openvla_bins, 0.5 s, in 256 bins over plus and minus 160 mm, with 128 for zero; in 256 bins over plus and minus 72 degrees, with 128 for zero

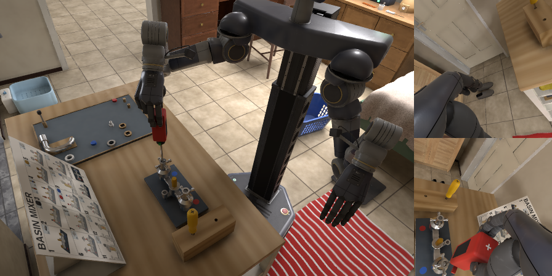R -146 -62 829, -4 72 69, -6 69 -72, 35, tips 14 21 124, 25 71 125, 7 72 125, -10 43 56, -22 42 51. L 364 190 799, -4 72 69, 62 -52 58, 96, tips 15 12 123, 21 -106 124, 4 -106 125, -13 -107 122, -28 -104 102. Base. Camera 1693, 4 -72 -70

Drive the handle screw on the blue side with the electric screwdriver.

128 131 131 128 128 128 55 128 128 128 128 128 128 128 128 128 128 128 128 128 128 128 128 128 128 128 128 128 255 128 128 128 128 128 128 128 128 128 128 128 128 128 128 128 128 128 128
